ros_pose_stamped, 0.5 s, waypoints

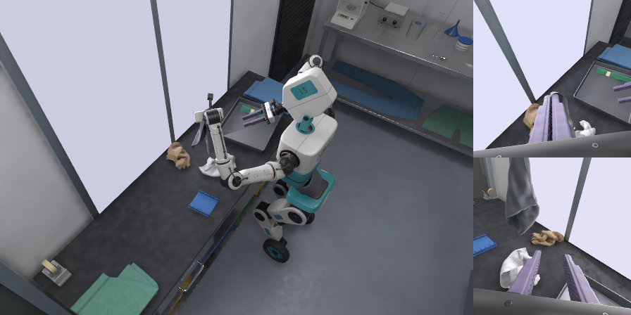R 411 43 263, 66 62 -42, 68 -73 0, 44. L 489 319 486, 59 -48 -64, -62 -78 1, 3. Base. Camera -290 1231 1639, 33 -53 -78, -81 -58 6
right_pose: {position: {x: 0.4113, y: 0.0432, z: 0.2633}, orientation: {x: -0.785, y: -0.310, z: -0.498, w: 0.198}}
right_gripper: {position: 0.0441}
left_pose: {position: {x: 0.4888, y: 0.3192, z: 0.4860}, orientation: {x: 0.856, y: -0.299, z: 0.397, w: 0.143}}
left_gripper: {position: 0.0028}
base: {forward: 0.0000, left: 0.0000, turn_left: 0.000}

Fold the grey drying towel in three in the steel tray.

right_pose: {position: {x: 0.4112, y: 0.0433, z: 0.2634}, orientation: {x: -0.785, y: -0.309, z: -0.499, w: 0.198}}
left_pose: {position: {x: 0.4887, y: 0.3193, z: 0.4860}, orientation: {x: 0.856, y: -0.298, z: 0.397, w: 0.143}}
left_gripper: {position: 0.0055}
